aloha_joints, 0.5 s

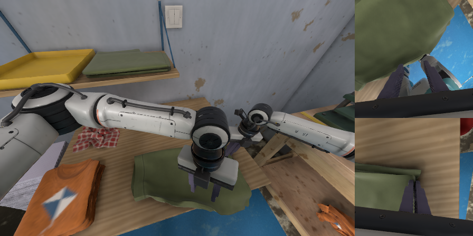R joints 55 61 -67 105 -103 81 -132, 432 -286 855, 2 12 -99, -11 -99 -12, 4. L joints 91 -2 -92 106 96 -82 75, 256 -99 963, -13 -7 -99, -52 -84 13, 51. Torso joints 402. Base. Head -6 43. Camera 152 -8 1376, 73 -7 -68, -10 -100 0
[1.582, -0.030, -1.602, 1.844, 1.674, -1.430, 1.309, 0.40, 0.965, 1.062, -1.177, 1.839, -1.802, 1.408, -2.307, 0.03, 0.402, 0.000, 0.000, 0.000, -0.099, 0.750]

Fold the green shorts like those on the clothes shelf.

[1.582, -0.030, -1.601, 1.842, 1.675, -1.431, 1.307, 0.40, 0.971, 1.052, -1.177, 1.824, -1.799, 1.418, -2.312, 0.03, 0.401, 0.000, 0.000, 0.000, -0.098, 0.750]
